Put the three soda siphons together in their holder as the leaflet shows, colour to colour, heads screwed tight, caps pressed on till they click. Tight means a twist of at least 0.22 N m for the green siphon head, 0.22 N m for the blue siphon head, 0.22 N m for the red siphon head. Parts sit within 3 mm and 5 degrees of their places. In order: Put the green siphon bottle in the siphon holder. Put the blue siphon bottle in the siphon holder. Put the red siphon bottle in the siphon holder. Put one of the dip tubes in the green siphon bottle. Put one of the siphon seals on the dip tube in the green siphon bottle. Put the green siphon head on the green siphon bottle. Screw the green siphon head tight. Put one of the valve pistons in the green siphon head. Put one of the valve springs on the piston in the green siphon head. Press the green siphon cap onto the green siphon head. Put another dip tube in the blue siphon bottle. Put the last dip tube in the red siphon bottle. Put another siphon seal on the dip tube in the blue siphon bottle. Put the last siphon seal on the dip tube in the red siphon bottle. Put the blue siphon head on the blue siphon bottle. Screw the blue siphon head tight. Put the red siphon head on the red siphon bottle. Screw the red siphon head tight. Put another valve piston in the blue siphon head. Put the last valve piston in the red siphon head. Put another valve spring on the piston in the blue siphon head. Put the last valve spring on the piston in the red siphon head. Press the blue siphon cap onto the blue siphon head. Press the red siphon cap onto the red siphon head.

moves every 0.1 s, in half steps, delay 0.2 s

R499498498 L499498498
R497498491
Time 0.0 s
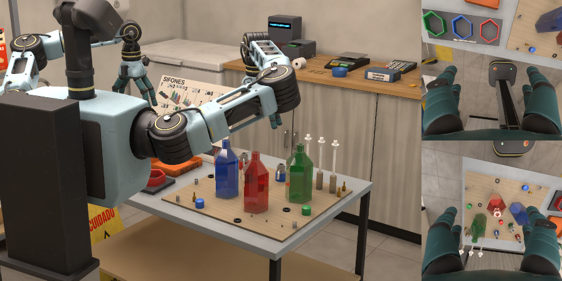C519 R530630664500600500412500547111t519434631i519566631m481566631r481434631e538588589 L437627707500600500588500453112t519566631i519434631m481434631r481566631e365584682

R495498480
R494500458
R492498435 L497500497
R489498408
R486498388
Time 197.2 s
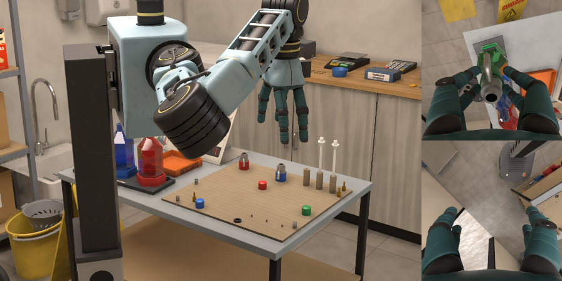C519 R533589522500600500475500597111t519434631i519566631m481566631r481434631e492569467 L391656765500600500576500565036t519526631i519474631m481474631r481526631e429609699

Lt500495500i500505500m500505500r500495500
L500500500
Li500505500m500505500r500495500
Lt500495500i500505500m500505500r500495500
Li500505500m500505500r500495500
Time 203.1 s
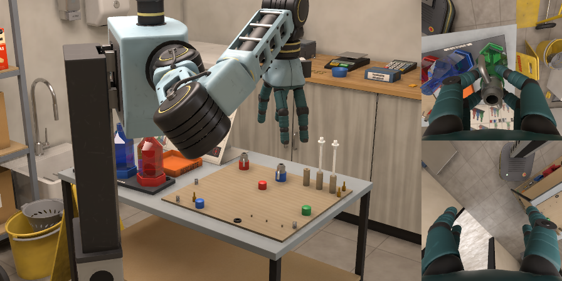C519 R533589522500600500475500597111t519434631i519566631m481566631r481434631e492569467 L391657765501600500431501572011t522512628i519485630m481492628r481511629e408598691

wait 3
Lt496476486i500542469m500534473r500462471
Lt497483491i500532480m500524483r500472482
Lt497501500i500508496m500500498r500496497
Lt497515502i500489500m500481502r500515501
Lt497518503i500486501m500477503r500519502
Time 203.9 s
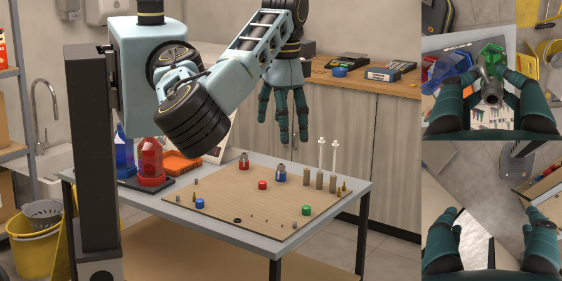C519 R533589522500600500475500597111t519434631i519566631m481566631r481434631e492569467 L391657765500600500430500572012t522512628i519484630m481492628r481511629e408598690

L499500498t497518503i500485501m500475503r500519502
Lt498508501i500491501m500485501r500510501
Lt499501500i500497500m500496500r500503500
L502498499i500501500m500502500r500499500
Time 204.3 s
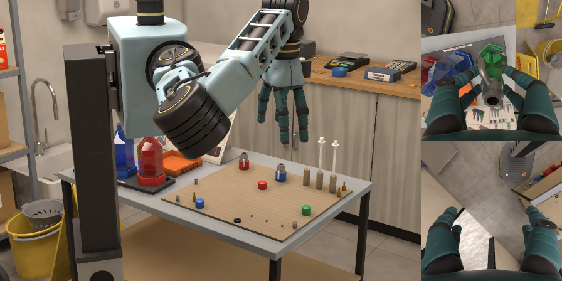C519 R533589522500600500475500597111t519434631i519566631m481566631r481434631e492569467 L391657764500600500431500572043t519530631i519471631m481470631r481529631e408598690

L502490499t500498500
L501478497
L501460497
L503444497m500501500
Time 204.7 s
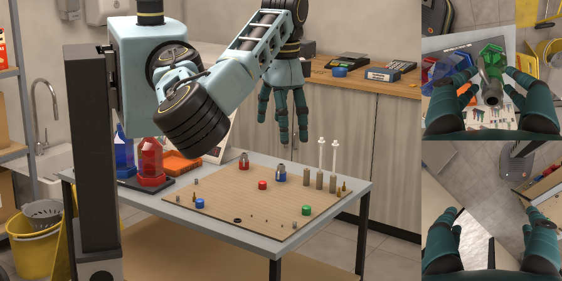C519 R533589522500600500475500597111t519434631i519566631m481566631r481434631e492569467 L391656765500600500431500573043t518530631i519470631m481470631r481530631e408598690

L512430492498494501500
L523426481497486503500
L543436466493474505500
L563454448490464508500
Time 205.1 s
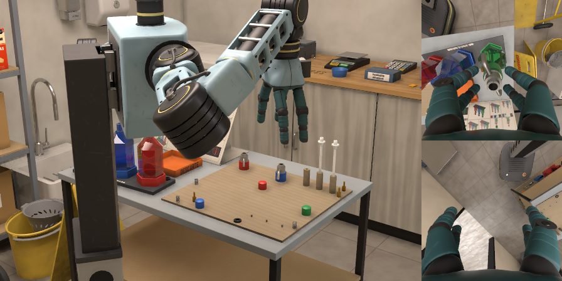C519 R533589522500600500475500597111t519434631i519566631m481566631r481434631e492569467 L392647764500600500430500572042t518529631i519471631m481471631r481529631e405596688

L583478433486452507500
L598498423484444508500
L605512419481440507500e512546468
L609520417480438505500e503528471
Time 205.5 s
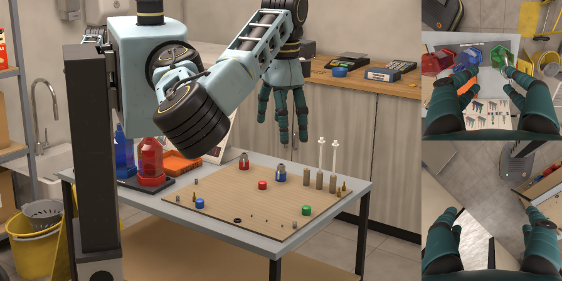C519 R533589522500600500475500597111t519434631i519566631m481566631r481434631e492569468 L402640755496600495417499555042t518529631i519471631m481471631r481529631e404601683

L609522417478438503500e491508475
L610524419477436502500e486498479
L607524418478436499500e492500482
L608524420478436497500e498510482
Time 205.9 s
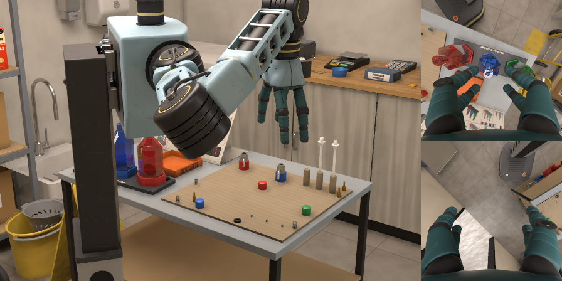C519 R533589522500600500475500597111t519434631i519566631m481566631r481434631e492569467 L417642743495599486404499527042t518529631i519471631m481471631r481529631e404605679

L606526421479438495500e500512481
L605530423479438495500e496504482
L601540426478440493500e495506479
L596548428480440492500e505520471
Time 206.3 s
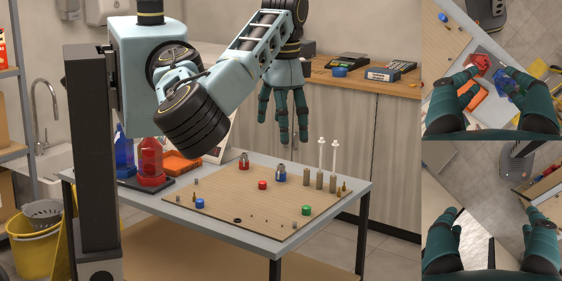C519 R533589522500600500475500597111t519434631i519566631m481566631r481434631e492569468 L437647728503596473401500488042t518529631i519471631m481471631r481529631e403605675

L593560432482442490500
L590568435483444489500
L588574435485446488500
L586576438487448488500
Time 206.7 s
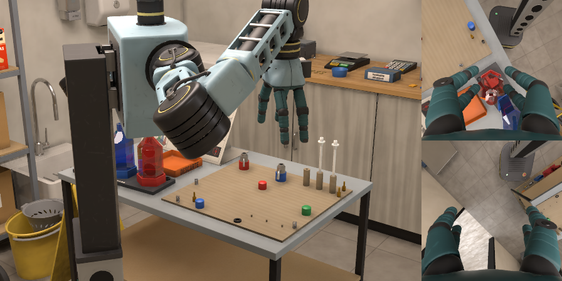C519 R533589522500600500475500597111t519434631i519566631m481566631r481434631e492568467 L453655716516593466410499456042t518529631i519471631m481471631r481529631e404610669

L584578437487448488500
L584578437489448487500
L584580437489448487500
L583578439491448486500
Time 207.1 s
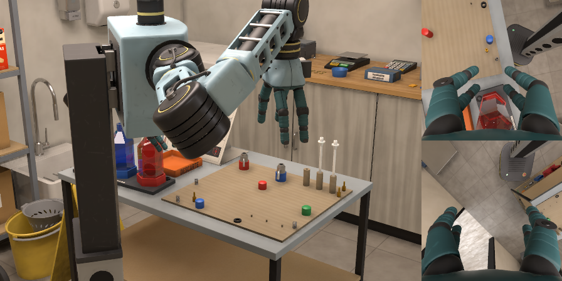C519 R533589522500600500475500597111t519434631i519566631m481566631r481434631e492568467 L467668706532589466427500431042t518529631i519471631m481471631r481529631e409619658

L576572444491452486500
L565562450493458487500
L548546462497468491500
L531532474498478494500
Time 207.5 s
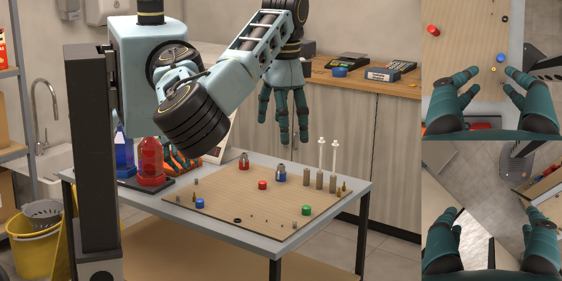C519 R533589521500600500475500597111t519434631i519566631m481566631r481434631e492568467 L480680696547584472449500414042t518529631i519471631m481471631r481529631e416624645

L519518487499488496500
L509510495499494498500
L503506497
hold
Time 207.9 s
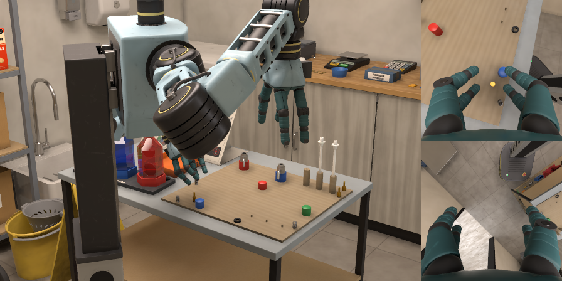C519 R533589521500600500475500597111t519434631i519566631m481566631r481434631e492568467 L486685691553582477461500408042t518529631i519471631m481471631r481529631e419625639

L500502500
hold
hold
hold
hold
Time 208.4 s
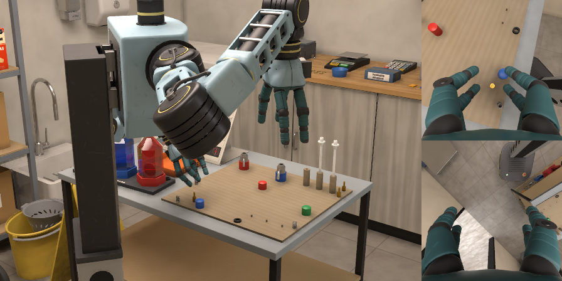C519 R533589521500600500475500597111t519434631i519566631m481566631r481434631e492568467 L486686691553582478461500408042t518529631i519471631m481471631r481529631e419625639

L499500503
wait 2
L498506501t500495500i500505500m500505500r500495500
L500514500
L500524500t500495500i500505500m500505500r500495500
L499532498t500499500i500501500m500501500r500499500
L499538498t500491497i500513496m500514496r500486496
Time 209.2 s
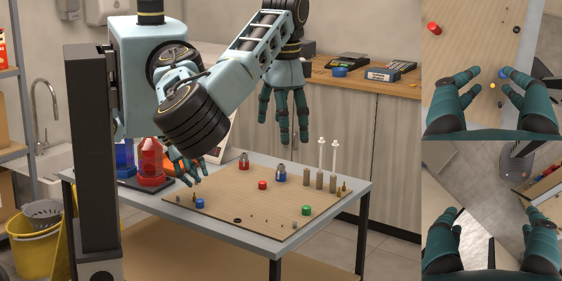C519 R533589521500600500475500597111t519434631i519566631m481566631r481434631e492568467 L486687691553582478461500408033t518524631i519475631m481475631r481525631e419626639

L499540498t500498500i500503500m500503500r500497500
L499534498t500491497i500514496m500514496r500486496
L500528500t500502501i500497501m500496501r500504501
L500518500i500496501m500496501r500504501
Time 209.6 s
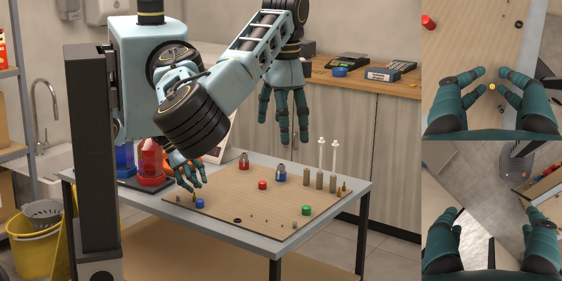C519 R533589521500600500475500597111t519434631i519566631m481566631r481434631e492568467 L486694691553582477461500408021t518519630i519482630m481482630r481518630e421626640

L500512500
Lt500502501
hold
hold
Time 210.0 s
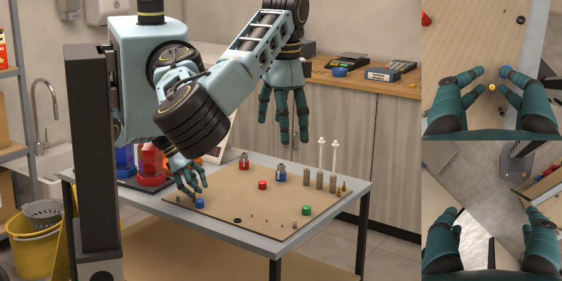C519 R533589521500600500475500597111t519434631i519566631m481566631r481434631e492568467 L486696691553582478461500408026t518521631i519479631m481479631r481521631e421627640

hold
L499500498
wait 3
Lt500495499i500504500m500504500r500496500
Lt500495499
Lt500495500m500504500r500496500
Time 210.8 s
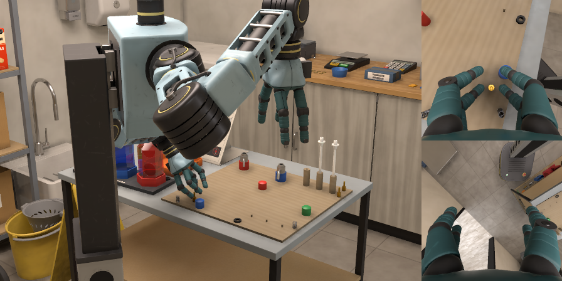C519 R533589521500600500475500597111t519434631i519566631m481566631r481434631e492568467 L486696690553582478461500408025t518521631i519479631m481479631r481521631e421627640

Lt500496500i500504500m500504500r500496500
Lt500496500i500504500m500504500r500496500
Lt500496500m500504500r500496500
Lt500496500i500504500m500504500r500496500
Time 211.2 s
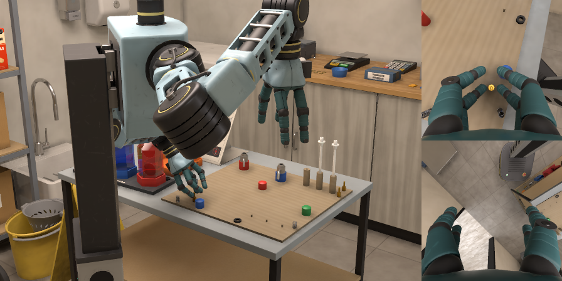C519 R533589521500600500475500597111t519434631i519566631m481566631r481434631e492568467 L486696690553582478461500408014t518514631i519484631m481484631r481516631e421627640

Lt500496500i500504500m500504500r500496500
Lt500496500m500504500r500496500
Lt500496500i500504500m500504500r500496500
Lt500496500i500504500m500504500r500496500
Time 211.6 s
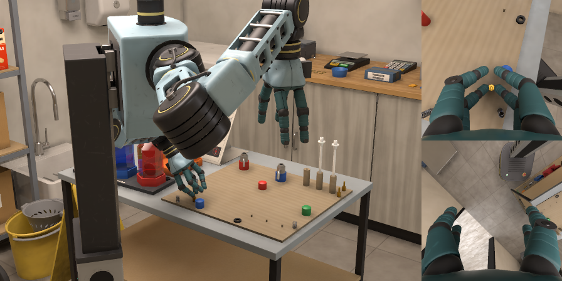C519 R533589521500600500475500597111t519434631i519566631m481566631r481434631e492568467 L486696690553582478461500408006t518510631i519488631m481488631r481512631e421627640

Lt500496500i500504500m500504500r500496500
Li500504500m500499500r500501500
Li500504501r500501500
Lt500499500i500501500m500503499r500497499
L501496502t500497499i500504498m500507498r500493498
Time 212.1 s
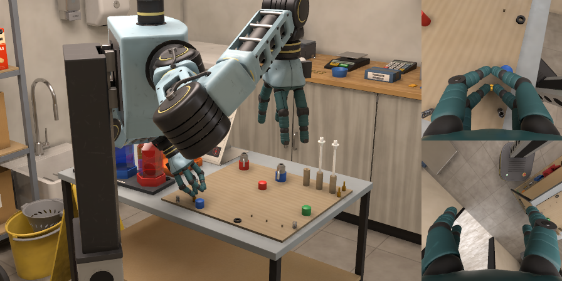C519 R533589521500600500475500597111t519434631i519566631m481566631r481434631e492568467 L486696690553582478461500408000t518506631i519492631m481489631r481510631e421627640

L499488503t500497498i500504497
L497474503500498500500t500496499m500507498
L491460505500494500500t500497499i500504498r500494498
L476446510500488500500
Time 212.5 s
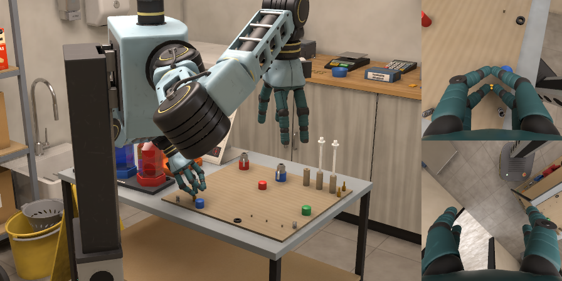C519 R533589521500600500475500597111t519434631i519566631m481566631r481434631e492568467 L486695690553582478461500408000t518505631i519492631m481491631r481509631e421626640

L462434520500482500500
L441424531500474500500
L429418540499466498500e476476468
L417414548499460498500
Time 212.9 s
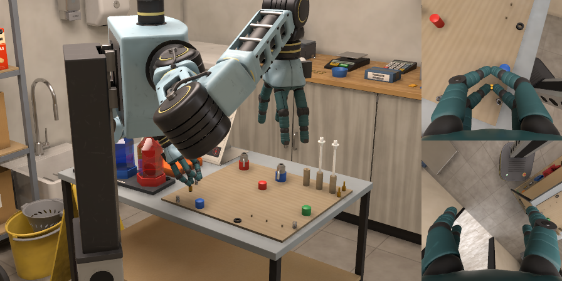C519 R533589521500600500475500597111t519434631i519566631m481566631r481434631e492568467 L481684693554582483470500405000t518505631i519492631m481491632r481509632e417623636

L412412552499456498500
L412412556500456500500
L410414557500456500500
L411416561500454500500
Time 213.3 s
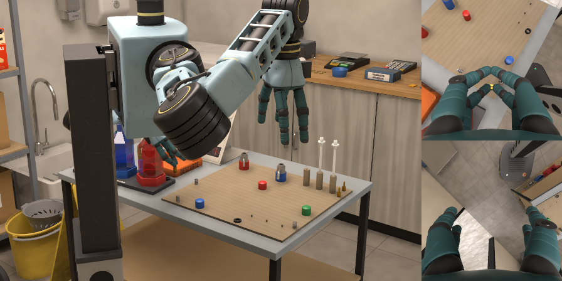C519 R533589521500600500475500597111t519434631i519566631m481566631r481434631e492569467 L469672701557582494490500400000t518505631i519492631m481491632r481509632e414620632

L410418563500452500500
L407426568500450500500
L404434572500450500500
L402444579500448500500i500504498
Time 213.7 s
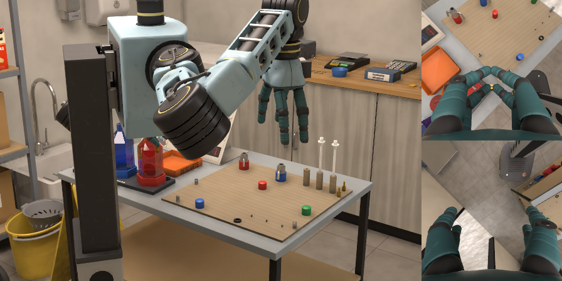C519 R533589521500600500475500597111t519434631i519566631m481566631r481434631e492569467 L452656712556582511520500402000t518505631i519492631m481491632r481509632e409615631

L401450581500444500500t500498498
L401456586502442499500
L401460587502442499500t500498499
L403462591502442499500t500498499
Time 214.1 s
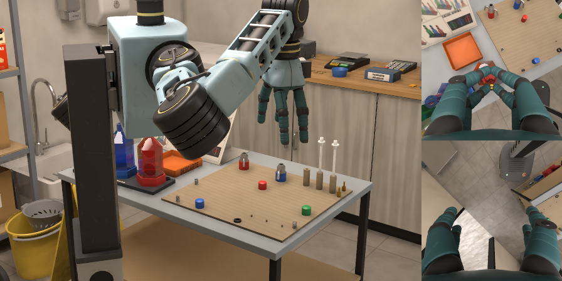C519 R533589521500600500475500597111t519434631i519566631m481566631r481434631e492569467 L436647726550582527548499412000t518505630i519492630m481491632r481509632e406614636

L406462594503442501500
L407462596501442502500
L409464597501442502500
L410462601501442502500
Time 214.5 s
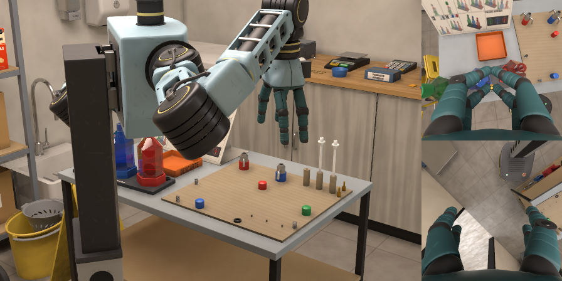C519 R533589521500600500475500597111t519434631i519566631m481566631r481434631e492569467 L420641741539582542574499432000t518505630i519492630m481491632r481509632e403612644

L413464602503442501500
L415464604503442501500t500498499
L419468602503442501500i500503498e510496590
L425472596501446502500e516496590
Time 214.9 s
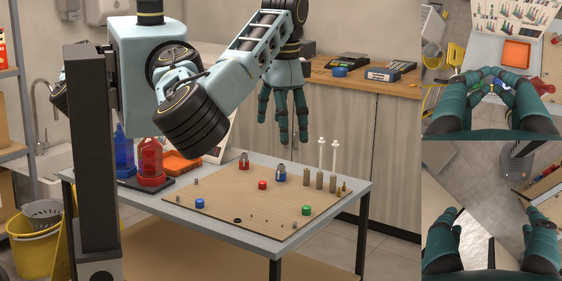C519 R533589522500600500475500597111t519434631i519566631m481566631r481434631e492569467 L406635758524582552591499459000t518505630i519492630m481491632r481509632e400609656

L437480586501452502500
L453488565501464504500i500503499
L469494545501476504500
L483496525501486504500
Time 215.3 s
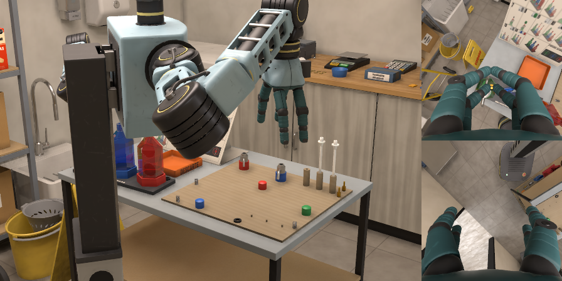C519 R533589522500600500475500597111t519434631i519566631m481566631r481434631e492569467 L394632773510582556599499485000t518505630i519492630m481491632r481509632e403607670

L491498512503492501500
L496498506
hold
L501500502500498500500
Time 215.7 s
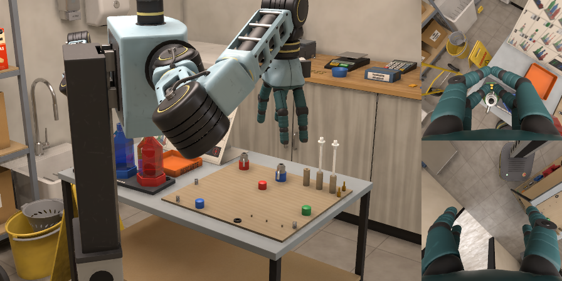C519 R533589522500600500475500597111t519434631i519566631m481566631r481434631e492569467 L392631777506582557600499491000t518505630i519492630m481491632r481509632e403607673

L500500500
hold
hold
hold
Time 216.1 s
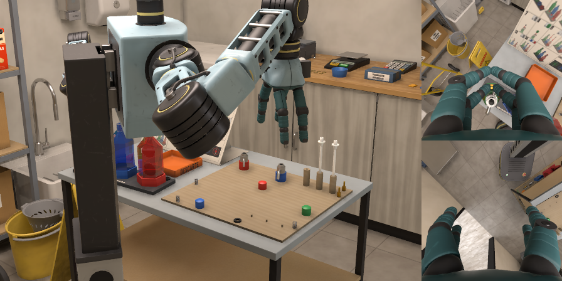C519 R533589522500600500475500597111t519434631i519566631m481566631r481434631e492569467 L392632777505582557600499492000t518505630i519492630m481491632r481509632e403607673

hold
L503498497
hold
Li500504499
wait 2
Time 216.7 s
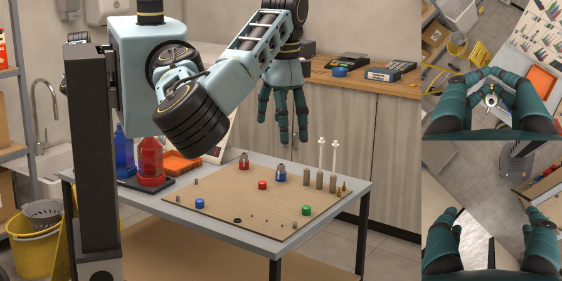C519 R533589522500600500475500597111t519434631i519566631m481566631r481434631e492569467 L392631776505582557600499492000t518505630i519492630m481491632r481509632e403607673

L501500496
L501500491
L500502483
L500502475
L499504466
L498506463
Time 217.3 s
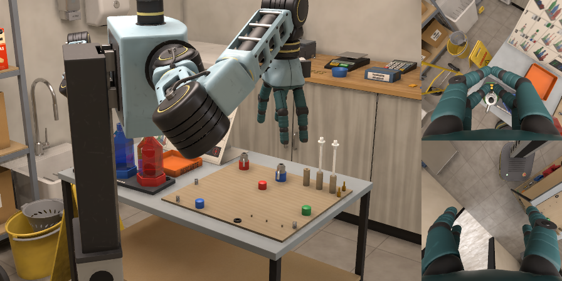C519 R533589522500600500475500597111t519434631i519566631m481566631r481434631e492569467 L392632775505582557600499492000t518505630i519492630m481491632r481509632e403607672

L499508466
L499508473
L500508481
L500510489499500498500
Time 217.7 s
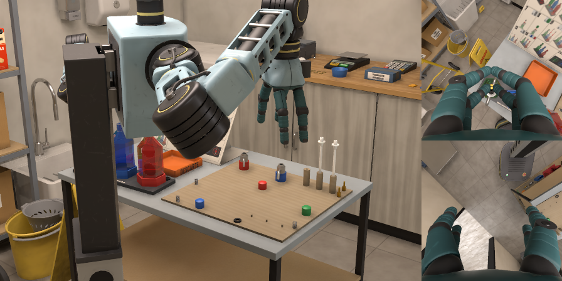C519 R533589522500600500475500597111t519434631i519566631m481566631r481434631e492569467 L391633769505582557600500492000t518505630i519492630m481491632r481509632e403610665

hold
L502504499
L502502499
hold
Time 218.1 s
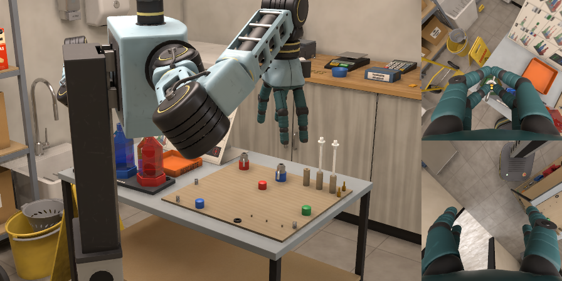C519 R533589522500600500475500597111t519434631i519566631m481566631r481434631e492569467 L391634767505582557600499492000t518505630i519492630m481491632r481509632e403610664

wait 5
L500500500
hold
L498500501
L499502503
hold
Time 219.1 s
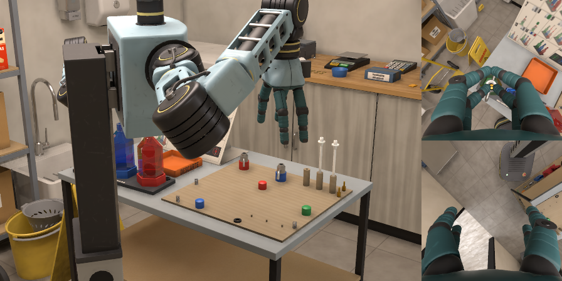C519 R533589522500600500475500597111t519434631i519566631m481566631r481434631e492569467 L391635767506582557600499492000t518505630i519492630m481491632r481509632e403611664

L501504502
hold
L502504499i500503498
hold
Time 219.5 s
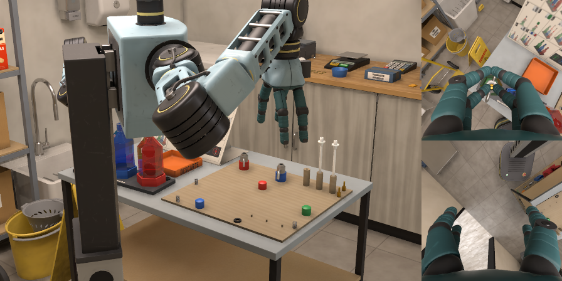C519 R533589522500600500475500597111t519434631i519566631m481566631r481434631e492569467 L391635768506582557600499492000t518505630i519492630m481491632r481509632e403611664

L502502499
L500502500i500503499
L500504500
L500504500
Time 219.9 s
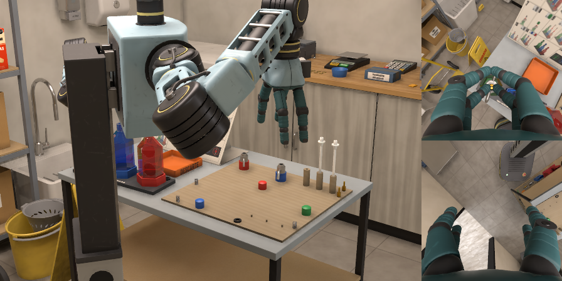C519 R533589522500600500475500597111t519434631i519566631m481566631r481434631e492569467 L391636768506582557600499492000t518505630i519492630m481491632r481509632e403611664

L502506499
hold
hold
hold
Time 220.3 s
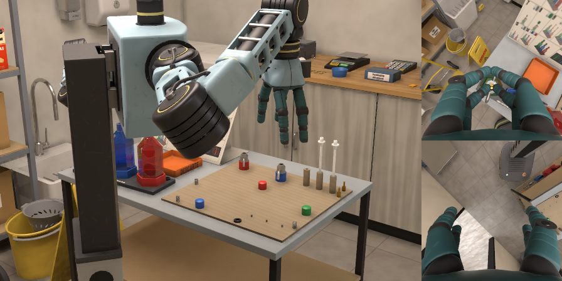C519 R533589522500600500475500597111t519434631i519566631m481566631r481434631e492569467 L391636768506582557600499492000t518505630i519492630m481491632r481509632e404611664

hold
L500504500
L500508500
L500514500
L502516499
L502516499
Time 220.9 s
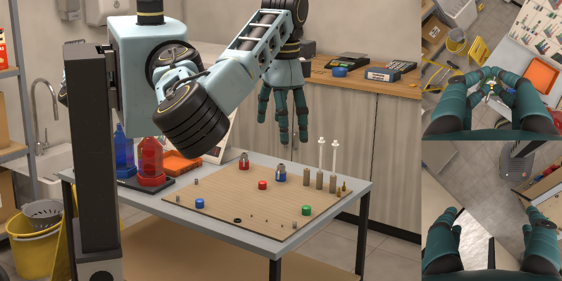C519 R533589522500600500475500597111t519434631i519566631m481566631r481434631e492569467 L391637768506582557600499492000t518505630i519492630m481491632r481509632e404611664

L500514500
hold
L499504498
hold
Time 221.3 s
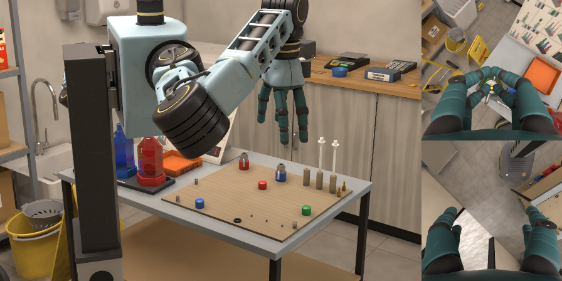C519 R533589522500600500475500597111t519434631i519566631m481566631r481434631e492569467 L391640768506582557600499492000t518505630i519492630m481491632r481509632e404612664

Li500504499
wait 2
Lt500499500i500502499m500504498r500495498
Lt500506501i500496500m500498499r500501499
Lt500512501i500490501m500492500r500508500
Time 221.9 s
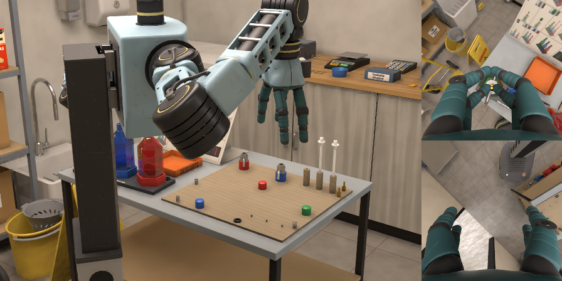C519 R533589522500600500475500597111t519434631i519566631m481566631r481434631e492569467 L391640768506582557600499492000t518505630i519492631m481491632r481509632e405612664

Lt500513501i500489501m500490500r500510500
Lt500509500r500509500
Li500496500r500505500
hold
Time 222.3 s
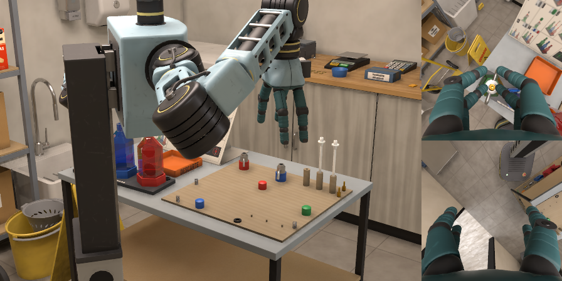C519 R533589522500600500475500597111t519434631i519566631m481566631r481434631e492569467 L391640767506582557600499492020t518518631i519482631m481483631r481517631e405612664

hold
L502494499
L502486499
L508476499
L520470497498500501500
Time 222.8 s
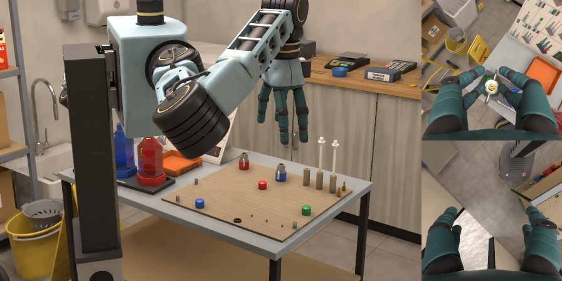C519 R533589522500600500475500597111t519434631i519566631m481566631r481434631e492569467 L391640767506582557600499492022t518519631i519481631m481481631r481519631e404612664

L540472494496498501500
L566480490492496501500
L590496485487496500500
L611516478483494500500e511512502
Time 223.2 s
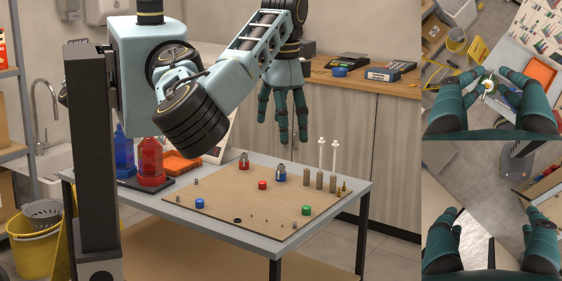C519 R532589522500600500475500597111t519434631i519566631m481566631r481434631e492569467 L396635766504583556600499493022t518519631i519481631m481481631r481519631e404612664

L622532474481494500500e516516503
L627540468481494500500e518520504
L627544464481494500500e523522507
L626544460480494498500e527524510
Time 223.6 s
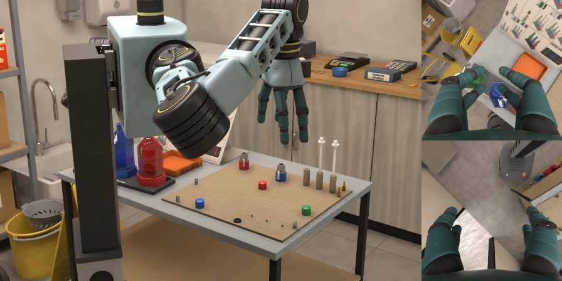C519 R533589522500600500475500597111t519434631i519566631m481566631r481434631e492569467 L415639762502588548600500497022t518519631i519481631m481481631r481519631e407614664

L624544455480492498500e527524512
L623544453480492498500e531524515
L619544448480492498500
L618544444478494499500
